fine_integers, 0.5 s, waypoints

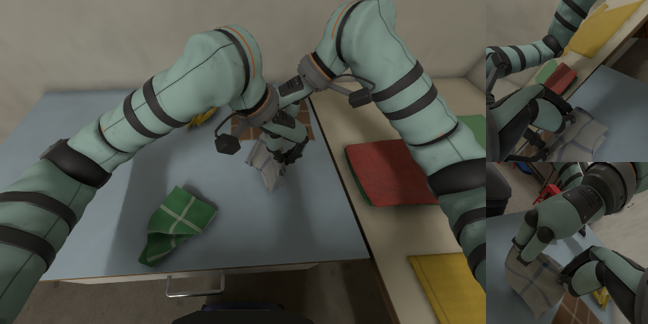R 523 -69 262, 0 0 -100, -6 100 0, 0, tips 13 38 101, 15 50 104, 3 50 104. L 449 -74 261, 0 0 -100, -6 100 0, 0, tips 12 -37 102, 17 -47 105, 3 -45 104. Base. Head 0 38. Camera 229 -1 566, 57 0 -82, 0 -100 0
52332,-6861,26218,-954,31385,-13,0,1301,3825,10094,1547,4969,10401,308,5000,10419,44879,-7443,26149,-934,31401,47,0,1205,-3740,10224,1710,-4749,10491,313,-4523,10427,0,0,0,-10,6626

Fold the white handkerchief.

46291,-5715,26330,-955,31394,-5,0,1639,5895,8895,1672,3195,9585,395,4159,10039,38810,-6271,26388,-910,31445,69,0,1726,-6326,8723,1635,-2701,9465,449,-3678,9996,3,-26,-2,10,6634
